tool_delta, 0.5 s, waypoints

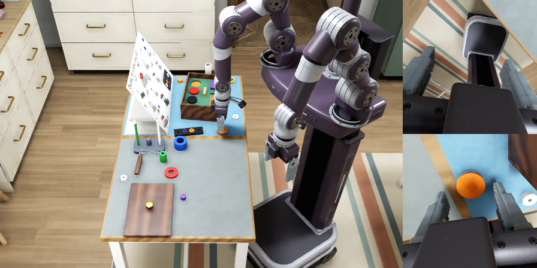R 82 1313 1390, 1 100 0, 14 0 99, 64. L 245 1073 929, 0 100 0, -54 0 84, 94. Base. Camera 2190, 0 70 71, 100 0 0

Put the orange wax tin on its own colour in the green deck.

R501501503500500500500 L500500500
